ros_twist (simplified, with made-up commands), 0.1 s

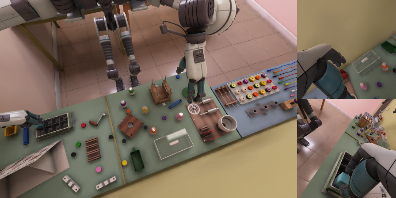R 619 -518 78, 0 1 -100, -5 100 1, 21, tips 21 30 153, 23 86 155, 9 56 86. L 724 238 300, 0 0 -100, -100 0 0, 119, tips 22 14 152, 30 -130 154, 6 -130 154. Base. Camera 957 14 767, -41 12 -91, 27 96 0

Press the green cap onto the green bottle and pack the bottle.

right_twist: {linear: {x: 0.078, y: 0.087, z: 0.112}, angular: {x: 0.00, y: 0.00, z: -0.43}}
right_gripper: {position: 0.019}
right_thumb: {thumb_x: 0.000, thumb_y: 0.000, thumb_z: 0.000}
right_index: {index_x: -0.010, index_y: -0.008, index_z: 0.000}
right_middle: {middle_x: 0.000, middle_y: 0.007, middle_z: -0.040}
left_twist: {linear: {x: 0.000, y: 0.000, z: 0.000}, angular: {x: 0.00, y: 0.00, z: 0.00}}
left_gripper: {position: 0.119}
left_thumb: {thumb_x: 0.000, thumb_y: 0.000, thumb_z: 0.000}
left_index: {index_x: 0.000, index_y: 0.000, index_z: 0.000}
left_middle: {middle_x: 0.000, middle_y: 0.000, middle_z: 0.000}
cmd_vel: {linear: {x: 0.000, y: 0.000}, angular: {z: 0.00}}
